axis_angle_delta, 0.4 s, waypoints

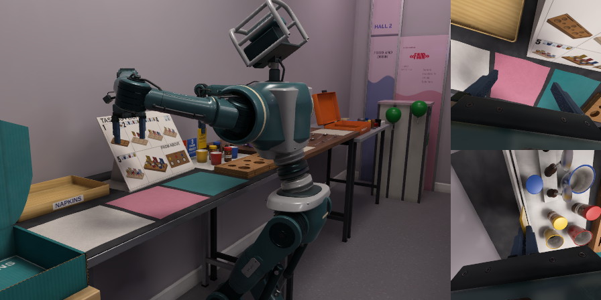R 586 -372 979, 0 0 -100, -100 5 0, 3. L 452 268 1044, 0 0 -100, 0 -100 0, 110. Base. Camera -527 1252 1263, 51 -84 -19, -86 -52 0

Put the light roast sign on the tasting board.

right position: -0.5 0.3 5.1; rotation: 0.22 0.76 0.61 0.1; gripper: 0.4
left position: 0.0 0.0 0.0
base: 0.0 0.0 0.0
